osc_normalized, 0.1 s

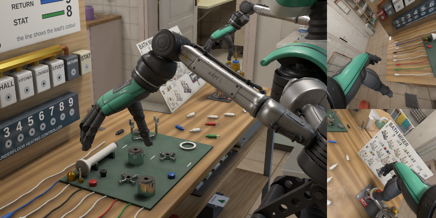R 499 -489 193, 0 -2 -100, 91 41 -1, 63, tips 15 8 125, 24 86 125, 6 85 125, -10 41 66, -21 40 59. L 312 494 273, 1 0 -100, -88 -47 -1, 96, tips 15 12 123, 21 -106 124, 4 -106 125, -13 -107 122, -28 -104 102. Base. Camera -152 1139 648, 46 -81 -36, -87 -49 0

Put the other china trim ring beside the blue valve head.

[-0.024, 0.150, -0.002, -0.003, 0.001, -0.015, -0.32, 0.000, 0.000, 0.000, 0.000, 0.000, 0.000, 0.000, 0.000, 0.000, 0.000, 0.000, 0.000, 0.000, 0.000, 0.000, 0.000, 0.000, 0.000, 0.000, 0.000, 0.000, -1.00, 0.000, 0.000, 0.000, 0.000, 0.000, 0.000, 0.000, 0.000, 0.000, 0.000, 0.000, 0.000, 0.000, 0.000, 0.000, 0.000, 0.000, 0.000]
